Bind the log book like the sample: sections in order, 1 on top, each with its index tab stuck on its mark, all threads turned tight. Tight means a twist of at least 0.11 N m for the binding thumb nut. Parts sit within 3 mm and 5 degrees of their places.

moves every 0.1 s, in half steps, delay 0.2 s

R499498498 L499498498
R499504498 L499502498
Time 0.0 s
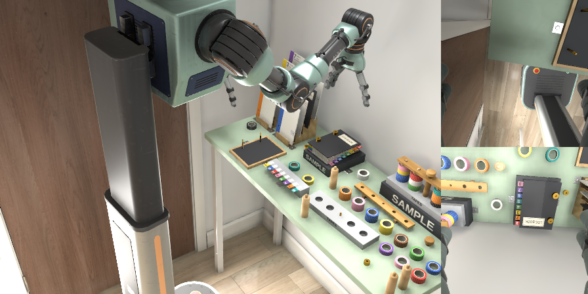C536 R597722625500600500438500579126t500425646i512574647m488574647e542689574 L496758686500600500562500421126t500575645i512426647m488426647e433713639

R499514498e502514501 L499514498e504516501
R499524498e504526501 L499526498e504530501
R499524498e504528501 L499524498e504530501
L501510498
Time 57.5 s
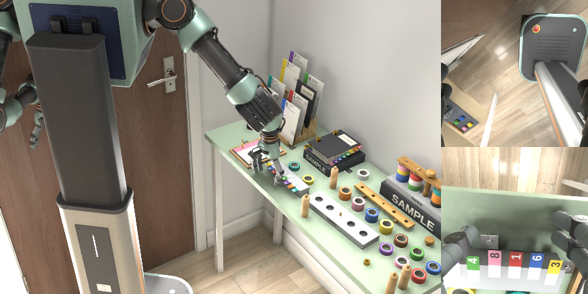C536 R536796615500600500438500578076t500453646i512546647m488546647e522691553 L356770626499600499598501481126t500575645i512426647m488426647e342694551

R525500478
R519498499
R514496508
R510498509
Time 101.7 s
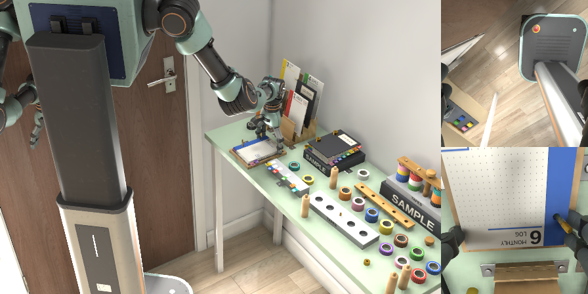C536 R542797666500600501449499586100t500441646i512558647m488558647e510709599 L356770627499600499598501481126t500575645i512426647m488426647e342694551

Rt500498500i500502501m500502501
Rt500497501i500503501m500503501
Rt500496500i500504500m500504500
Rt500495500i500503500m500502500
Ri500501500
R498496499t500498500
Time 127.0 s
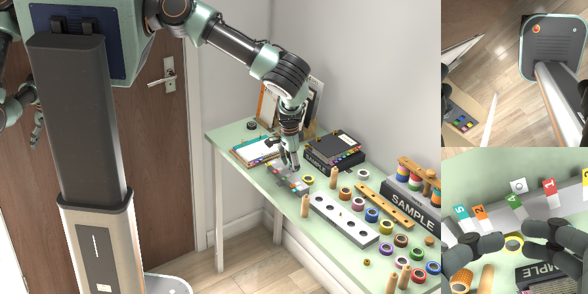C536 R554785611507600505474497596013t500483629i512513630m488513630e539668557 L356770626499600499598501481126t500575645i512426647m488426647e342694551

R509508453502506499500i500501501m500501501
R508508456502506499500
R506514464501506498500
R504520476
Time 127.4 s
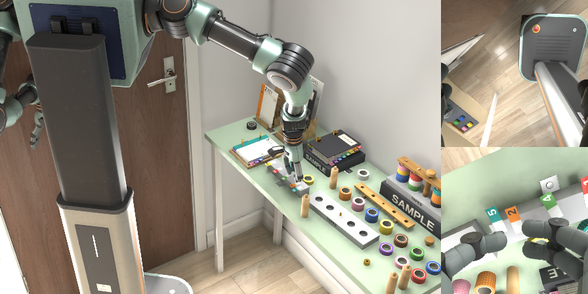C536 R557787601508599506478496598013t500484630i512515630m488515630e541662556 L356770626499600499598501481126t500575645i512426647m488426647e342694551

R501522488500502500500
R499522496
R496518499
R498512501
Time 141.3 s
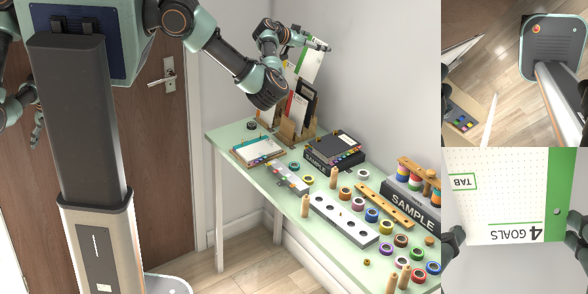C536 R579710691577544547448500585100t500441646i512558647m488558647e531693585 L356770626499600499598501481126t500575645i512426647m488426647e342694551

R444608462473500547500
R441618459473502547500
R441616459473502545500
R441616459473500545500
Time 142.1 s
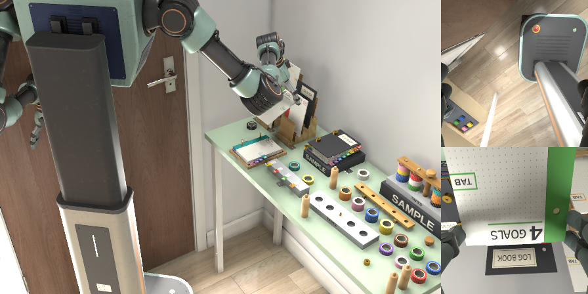C536 R555754674529594518448500586100t500441646i512558647m488558647e525699585 L356770627499600499598501481126t500575645i512426647m488426647e342694551

R456602471481500532500
R476578483489500518500
R489558493496500507500
R497530497
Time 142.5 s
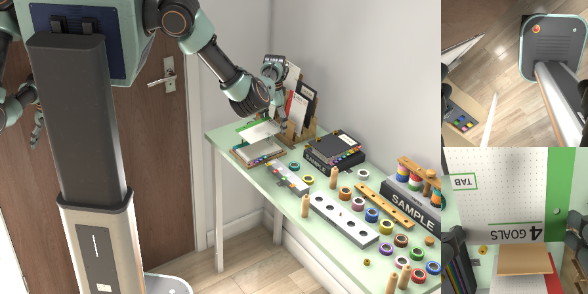C536 R543778666500600501448499586100t500441646i512558647m488558647e517706592 L356770627499600499598501481126t500575645i512426647m488426647e342694551

hold
hold
hold
R503502503
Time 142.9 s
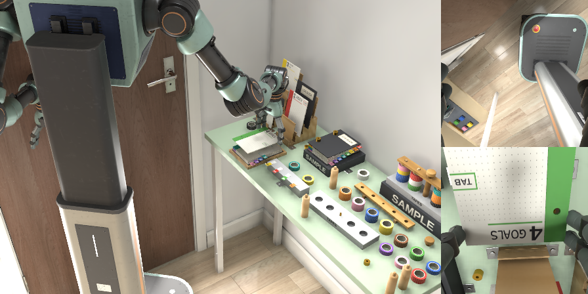C536 R542787666497600499448499586100t500441646i512558647m488558647e514707595 L356770627499600499598501481126t500575645i512426647m488426647e342694551

R507508506498500499500
R503512505
R499514502
R498518499
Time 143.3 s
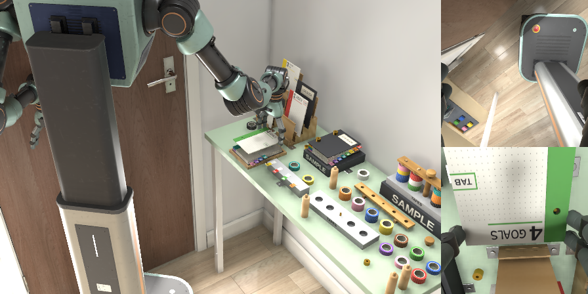C536 R543788666497600499449499586100t500441646i512558647m488558647e514707597 L356770626499600499598501481126t500575645i512426647m488426647e342694551

R498520499
R498524499
R498524499
hold
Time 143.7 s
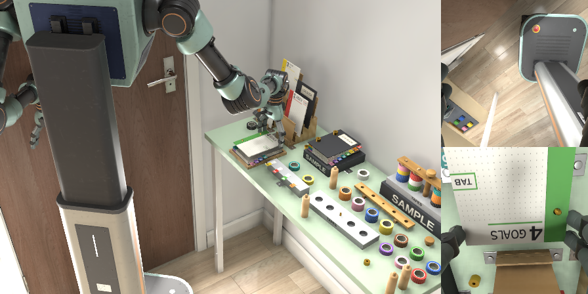C536 R543792667497600499449500586100t500441646i512558647m488558647e512708599 L356770627499600499598501481126t500575645i512426647m488426647e342694551

R500502500
hold
R499498498
Rt500510501i500493501m500492501
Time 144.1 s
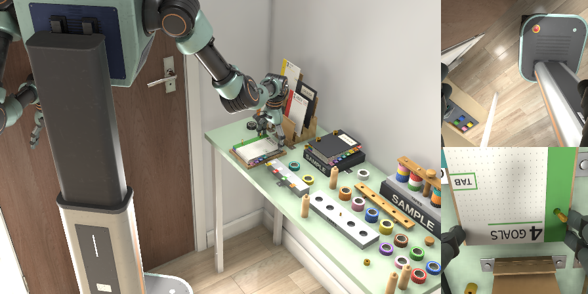C536 R543795667497600499449500586100t500441646i512558647m488558647e511708601 L356770627499600499598501481126t500575645i512426647m488426647e342694551

Rt500503500i500498500m500497500
Rt500499500i500501500m500501500
Rt500498500i500502500m500502500
Rt500497500i500503500m500504500
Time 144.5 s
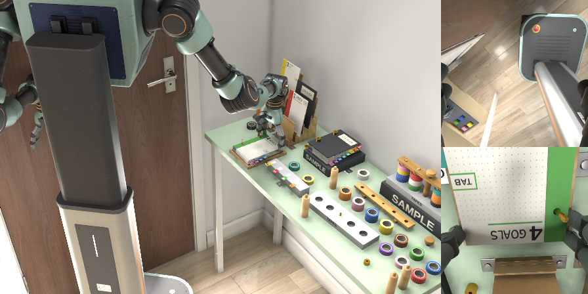C536 R543795667497600499449500586101t500441646i512559647m488559647e511708601 L356770627499600499598501481126t500575645i512426647m488426647e342694551

Rt500496500i500504500m500504500
Rt500496500
Rt500497500
Ri500502500m500501500
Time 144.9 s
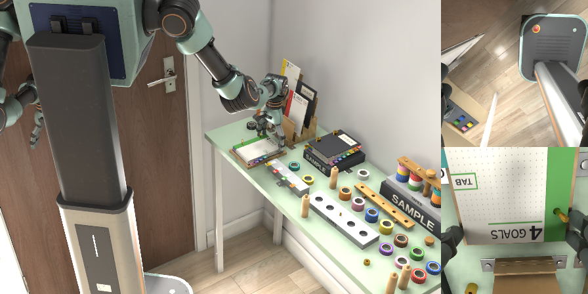C536 R543795667497600499449500586107t500437646i512562647m488562647e511708601 L356770627499600499598501481126t500575645i512426647m488426647e342694551

Rm500501500
R498494499
R500476500
R500456500
R498448499
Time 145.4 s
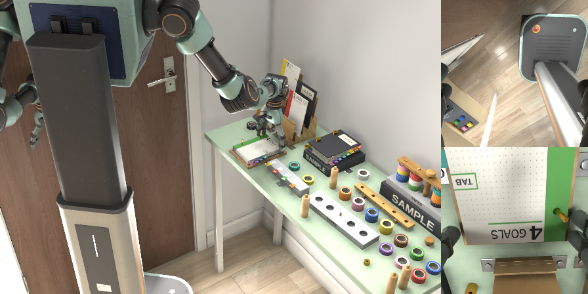C536 R543795667497600499448500586113t500434646i512565647m488564647e511708601 L356770627499600499598501481126t500575645i512426647m488426647e342694551

R497450497
R499468498
hold
hold
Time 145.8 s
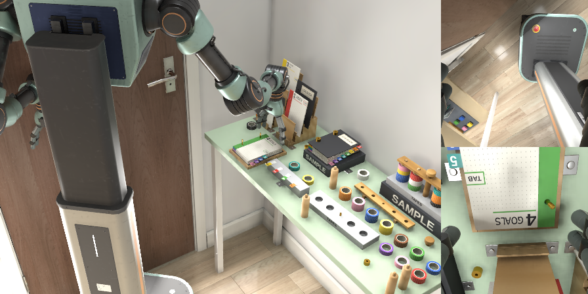C536 R543786667498600499448500586113t500434646i512565647m488564647e514707597 L356770627499600499598501481126t500575645i512426647m488426647e342694551

hold
hold
hold
R498498499
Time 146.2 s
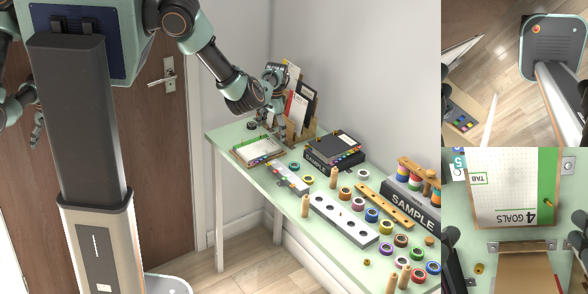C536 R543784667497600499448500586113t500434646i512565647m488564647e515707596 L356770627499600499598501481126t500575645i512426647m488426647e342694551

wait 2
R499498496500502500500t500505500i500497500m500497500
R500500492t500512500i500490500m500489500
R502500486500502500500
R501498480501504498500t500509499i500490499m500490499
R503498474501504498500i500490499m500490499
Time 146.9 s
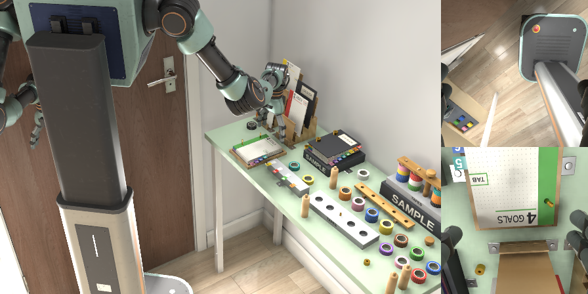C536 R543785666497600499449500586106t500439646i512562647m488561647e515707596 L356770627499600499598501481126t500575645i512426647m488426647e342694551

R502500471502504499500t500504500i500489500m500489499
R503500466502506499500t500504500i500488495m500488493
R504500462501508498500t500507500i500488490m500487488
R503500457501508498500t500508497i500487485m500487485
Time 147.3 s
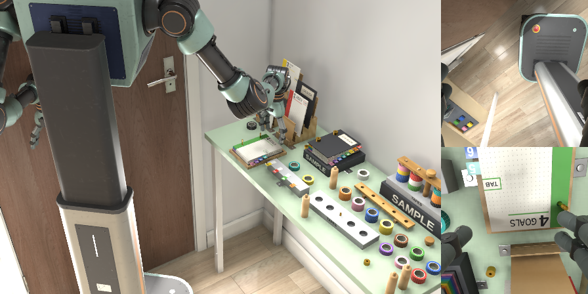C536 R544785661498600499452500588084t500448645i512549646m488548646e516706590 L356770627499600499598501481126t500575645i512426647m488426647e342694551

R503500457503508497500t500509495i500488488m500489490
R504500455503508497500t500508492i500489493m500489495
R505500458502508499500t500510488i500489497m500490498
R506500456501508498500t500511488i500489499m500487499
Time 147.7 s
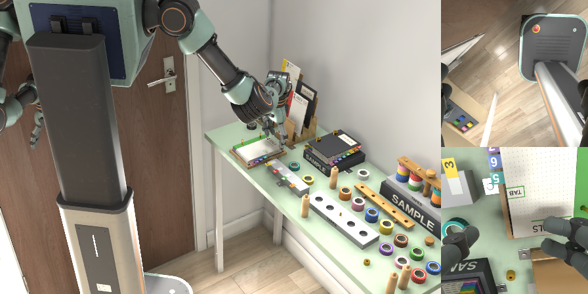C536 R545785653500600501457499590059t500456643i512533633m488531632e520703581 L356770627499600499598501481126t500575645i512426647m488426647e342694551

R505500458501508498500t500510492i500488500m500489500
R503502457501508498500t500507496i500495500m500495500
R503502457503506497500t500506499i500495500m500496500
R503500457503506497500t500505500i500497500
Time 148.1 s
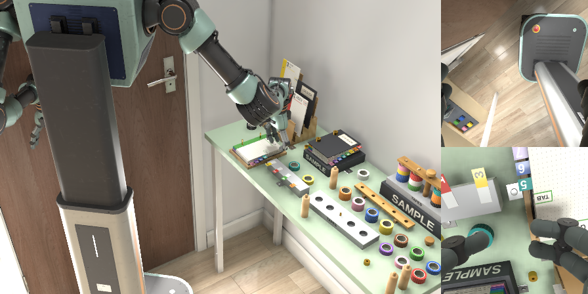C536 R546786643502600502462499593033t500469630i512520631m488519631e523698572 L356770626499600499598501481126t500575645i512426647m488426647e342694551

R505500458501508498500t500508501
R505500458501508498500t500506500
R505500460503508497500t500506500
R503500459503508497500t500505500
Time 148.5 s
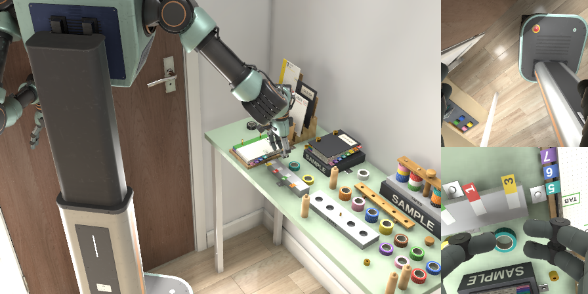C536 R547786634504600503467499594022t500476630i512516631m488515631e527692564 L356770626499600499598501481126t500575645i512426647m488426647e342694551

R503502457501508498500t500501500i500499500m500499500
R505502458501508498500t500503499i500497499m500497499
R505500458502508499500t500501499i500499499m500499499
R505500458502508499500t500502500i500501500m500501500
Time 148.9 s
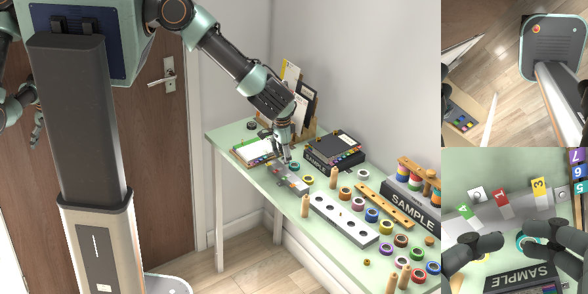C536 R549787625506600504473498596016t500482630i512515631m488515631e530685559 L356770626499600499598501481126t500575645i512426647m488426647e342694551

R505502460501508496500
R503504466501506496500m500501501
R502508469501504498500
R501514480500504500500
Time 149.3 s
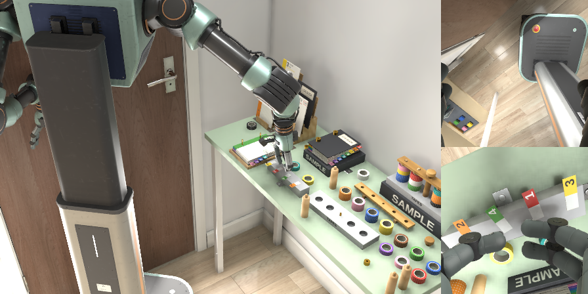C536 R550787617508600505478497598014t500484629i512514630m488514630e534677555 L356770626499600499598501481126t500575645i512426647m488426647e342694551

R499518489
R499518498
R498516499
R498512499
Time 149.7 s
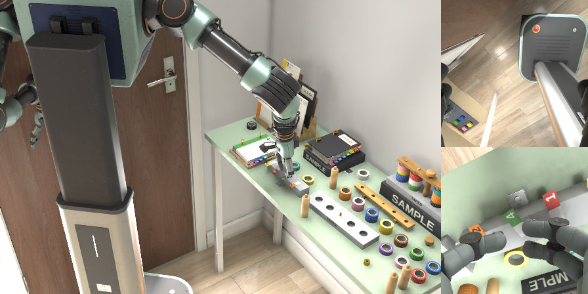C536 R551790612508600505481497598014t500484630i512515631m488515631e532678553 L356770626499600499598501481126t500575645i512426647m488426647e342694551

R498508501
R498504501
hold
hold
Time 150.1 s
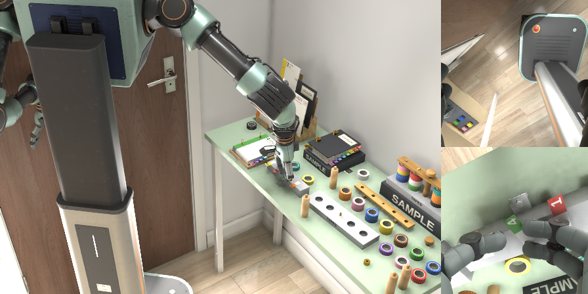C536 R551794612508600505481497598014t500484630i512515631m488515631e529682553 L356770626499600499598501481126t500575645i512426647m488426647e342694551

hold
R498504499501490498500
R498512499502482499500
R498516499502478501500
R499514502500480500500
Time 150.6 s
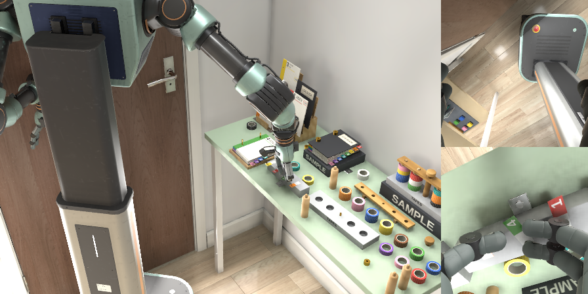C536 R551794612509599505478497598014t500484630i512515631m488515631e529683553 L356770626499600499598501481126t500575645i512426647m488426647e342694551

R499508502500488500500
hold
hold
R498502499500500500500t500503501i500496500m500496500
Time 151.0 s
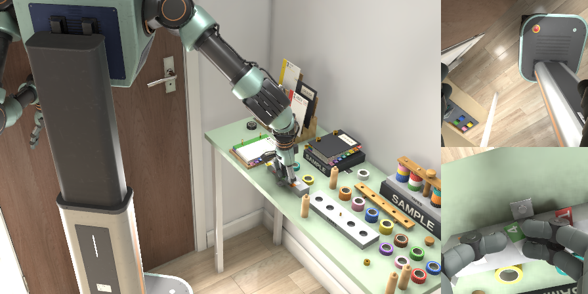C536 R551797612508599507466496594013t500484629i512515631m488514630e527685553 L356770626499600499598501481126t500575645i512426647m488426647e342694551

Rt500504501i500495500m500495500
Ri500495500
Rt500503501i500495500m500496501
Rt500503501i500500499m500496501
